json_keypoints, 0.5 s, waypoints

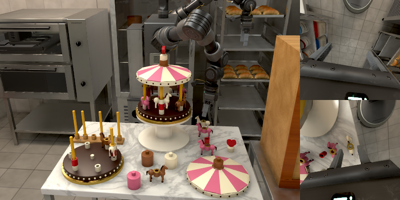R 298 -446 97, -17 0 -99, 4 100 0, 44. L 527 -25 363, 0 0 -100, 0 100 0, 110. Base. Camera 213 -1803 755, -13 91 -40, 99 13 -2
{"right": {"points": [318.0, -445.9, 215.3, 296.5, -477.5, 97.2, 299.0, -413.7, 96.9]}, "left": {"points": [527.0, -25.5, 482.8, 526.9, 39.6, 362.8, 526.9, -90.4, 362.7]}, "base": [0.0, 0.0, 0.000]}

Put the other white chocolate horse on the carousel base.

{"right": {"points": [317.8, -447.2, 161.2, 296.1, -477.7, 42.8, 298.6, -413.9, 43.1]}, "left": {"points": [527.0, -25.5, 482.7, 526.9, 39.5, 362.7, 526.9, -90.5, 362.7]}}
